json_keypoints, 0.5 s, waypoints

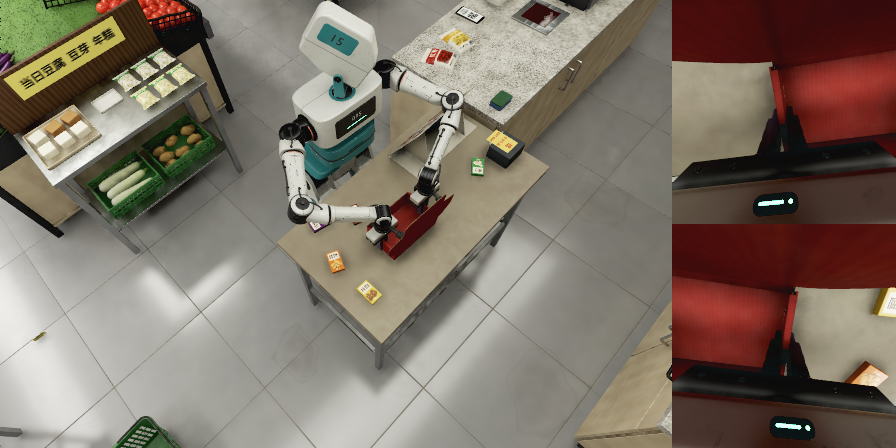R 486 -177 22, 1 0 -100, 2 -100 0, 9. L 479 63 21, 0 0 -100, 3 -100 0, 11. Base. Camera 1043 -735 1664, -41 26 -88, 64 76 -8
{"right": {"points": [485.5, -177.4, 141.8, 486.0, -163.0, 21.8, 486.6, -192.0, 21.8]}, "left": {"points": [478.4, 63.0, 141.2, 479.2, 47.6, 21.2, 478.3, 78.3, 21.2]}, "base": [0.0, 0.0, 0.000]}

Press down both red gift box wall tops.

{"right": {"points": [486.2, -176.4, 153.9, 485.9, -154.1, 33.7, 486.6, -200.1, 34.0]}, "left": {"points": [479.0, 62.3, 153.5, 479.3, 40.2, 33.3, 478.5, 86.1, 33.7]}, "base": [0.1, 0.0, 0.000]}
